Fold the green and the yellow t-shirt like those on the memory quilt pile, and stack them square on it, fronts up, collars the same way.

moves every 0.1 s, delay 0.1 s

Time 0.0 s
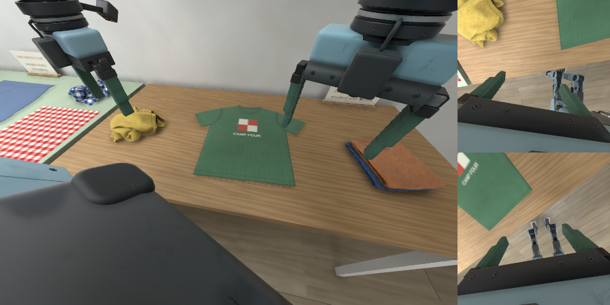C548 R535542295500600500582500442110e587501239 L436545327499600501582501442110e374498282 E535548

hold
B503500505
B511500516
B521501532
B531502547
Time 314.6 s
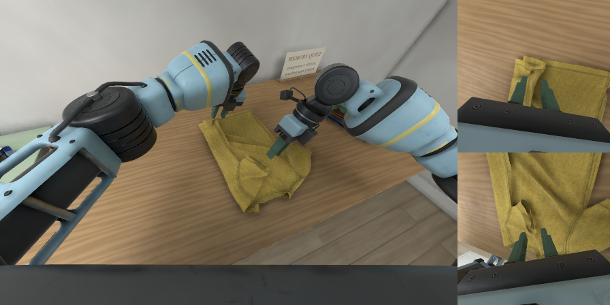C551 R533589320464593491577536553028e612559280 L489592363468592520590524536028e451543299 E500552

R520494523500515495500e503488501 L507493474497502498500
R521495524500515495500 L507494471497502497500
R520496524500515495500 L507495469497502497500
R518497524500515495500 L507496468496501497500e485496501
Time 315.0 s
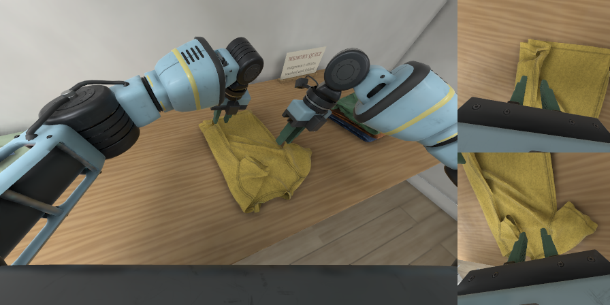C551 R542587331469595498589530534028e613555281 L492588351472594518592521533028e443544300 E500552

R516497523500514495500 L509497467496501497500e488487501
R513498522500514495500 L510498466497502497500e489483501
R509499521501515495500 L510499466496502497503e491484500
R503499519501514495500 L511499467496502497500e496488500
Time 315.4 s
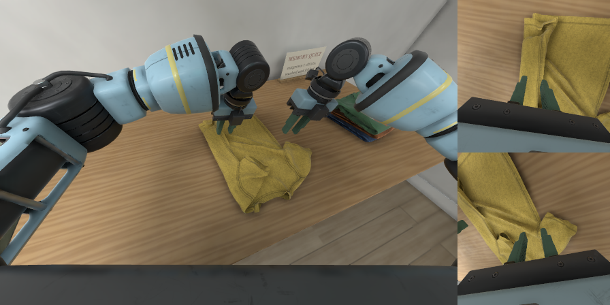C551 R547586341477597504596523514028e611552283 L496587337477596514594518529029e438538300 E500552

R499500516500513495500 L514500468496502497500e498487499
R496501515500511496500 L517502468496502497500e501492499
R495500516500510497500 L519501469496502496500e506498500
R495502516500510497500 L522502469496502496500
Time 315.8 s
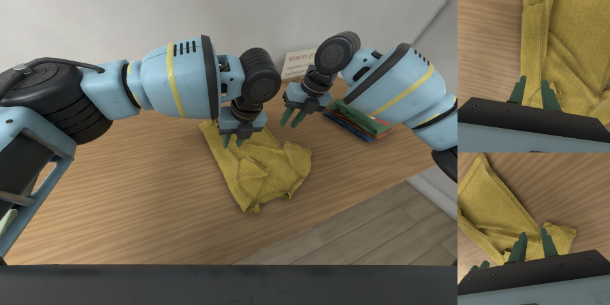C551 R546586348483598507598517496028e605550287 L503588323482598510596515525031e438534300 E500552

R495503515500511496500 L524502469496503496500
R494503515501511496500 L528502469496503496500
R494503516501510496500 L530502469496502496500
R494504516500510497500 L532503470496502497500
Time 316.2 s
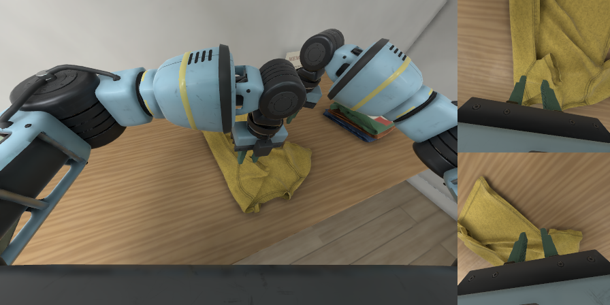C551 R544587354490599509597511481028e598549291 L515588309488599505597511521031e445537300 E500552

R493505516500510497500 L533504470496503497500
R493506515500510497500 L534504470497503496500
R493506514501509497500 L532504472497502496500
R494504511501507497500 L524504479497501497500e520502495
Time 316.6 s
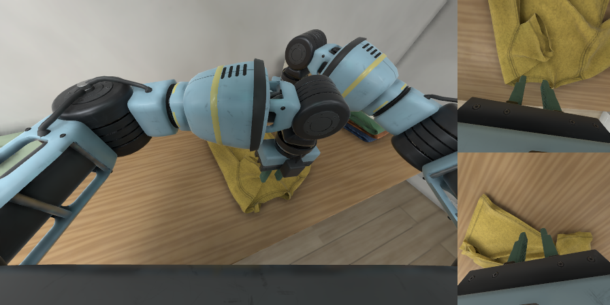C551 R541590361496599510594507466028e589548295 L529590296493600501598507517031e457540298 E500552

R496503507500505498500 L516503487498501498500
L507501494
R499502501
L500500500
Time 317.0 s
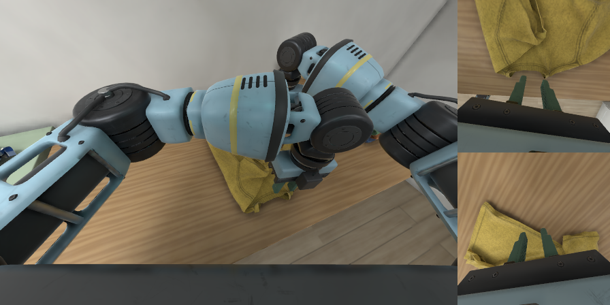C551 R540592363499600510592505462028e586548296 L534592293495600499599505516031e460541297 E500552

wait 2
B500498501
B500496503
R501500500 B500493506
B500491509
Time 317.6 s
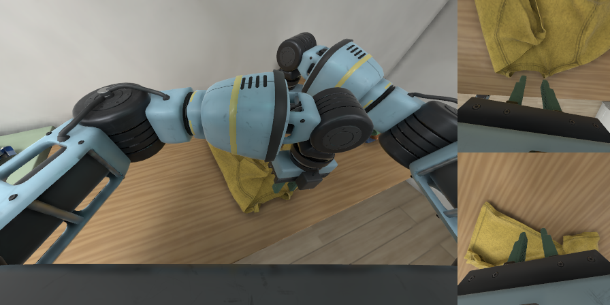C551 R540591363498599510592505462028e586548296 L534592293495600499599505516031e460541297 E500552

B500488511
B500485513
B500483516
B500480518
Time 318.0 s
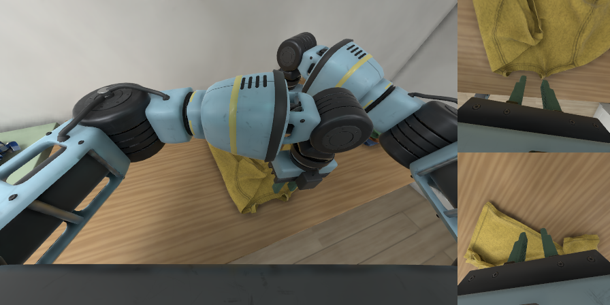C551 R540591363499599510592505462028e586548296 L534592293495600499599505516031e460541297 E500552

B500478520
B500476522
B501474524
B501472526
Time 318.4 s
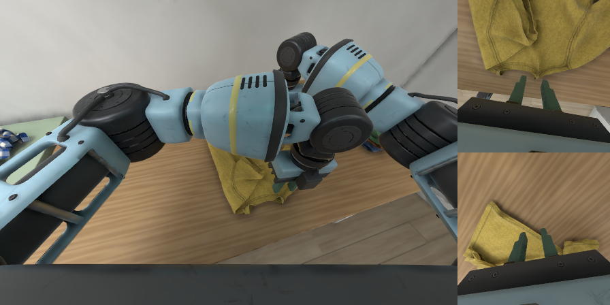C551 R540591363498599510592505462028e586548296 L534592293495600499599505516031e460541297 E500552

B500470527
B500468529
B501466530
B501465532
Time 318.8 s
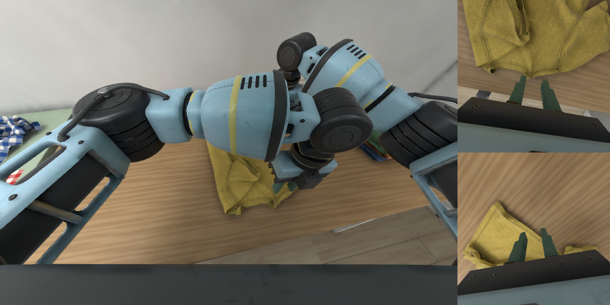C551 R540591363499599510592505462028e587548297 L534592293495600499599505516031e461541297 E500552

B501464533
B501463534
B501462535
B500461535
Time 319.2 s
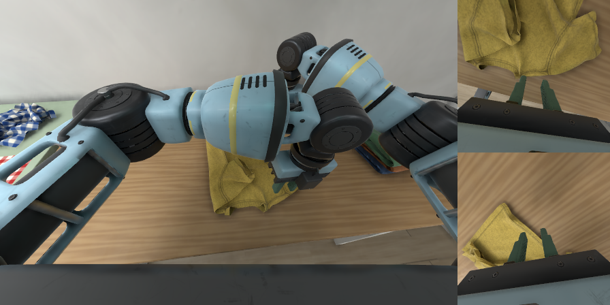C551 R540591363499599510592505462028e587548297 L534592293495600499599505516031e461541296 E500552

B500460536
B501460536
B501460536
B501460536
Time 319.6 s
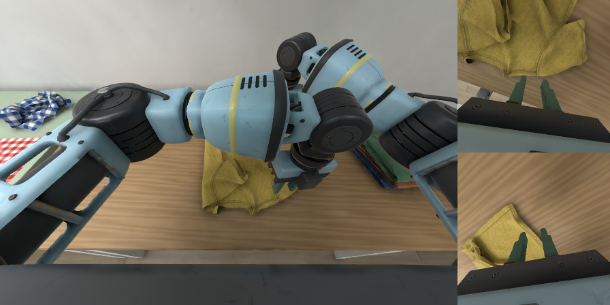C551 R540591363498599510592505462028e586548296 L534592293495600499599505516031e460541297 E500552

B501461536
B501461536
B501462535
B501462534
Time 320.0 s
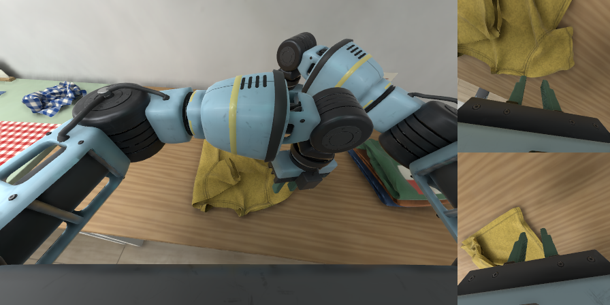C551 R540591363498599510592505462028e586548296 L534592293495600499599505516031e460541297 E500552

B501464533
B501465532
B501466531
B500467530
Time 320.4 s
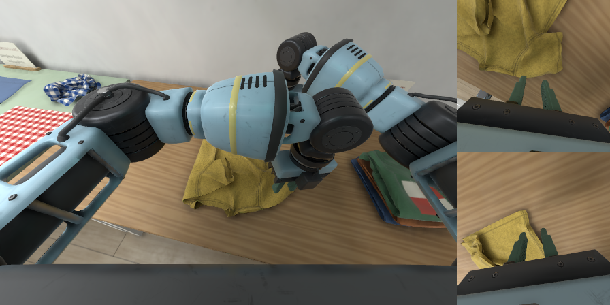C551 R540591363498599510592505462028e587548297 L534592293495600499599505516031e460541296 E500552

B500469528
B500471526
B500473525
B501475523
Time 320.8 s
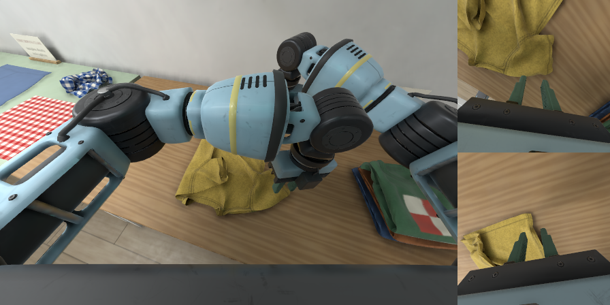C551 R540591363498599510592505462028e586548297 L534592293495600499599505516031e460541296 E500552

B501477521
B500479518
B500482517
B500485514
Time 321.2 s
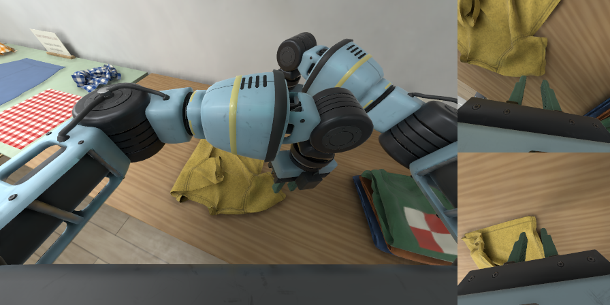C551 R540592363498600510592505462028e586548296 L534592293495600499599505516031e460541297 E500552

B500487512
B500489509
B500492507
B500495505
